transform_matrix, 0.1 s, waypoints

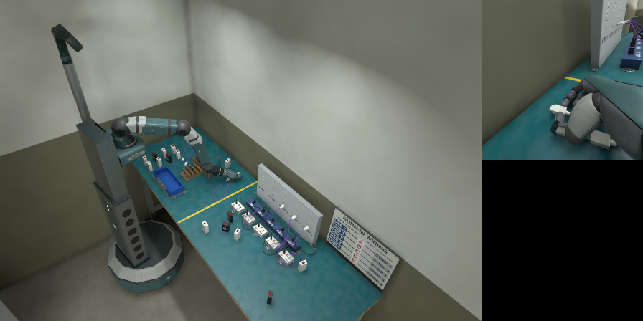R 631 -361 9, 76 12 -64, 16 -99 0, 4, tips 18 32 107, 18 59 109, 6 44 66. Base. Camera -584 -1611 1617, 54 54 -65, 71 -70 1
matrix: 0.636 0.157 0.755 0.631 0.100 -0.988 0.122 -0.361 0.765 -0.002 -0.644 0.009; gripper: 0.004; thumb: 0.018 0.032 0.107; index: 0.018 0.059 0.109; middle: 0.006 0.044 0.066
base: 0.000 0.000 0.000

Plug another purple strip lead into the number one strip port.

matrix: 0.636 0.159 0.755 0.631 0.100 -0.987 0.124 -0.361 0.765 -0.003 -0.644 0.021; gripper: 0.000; thumb: 0.019 0.045 0.100; index: 0.021 0.045 0.101; middle: 0.006 0.045 0.064
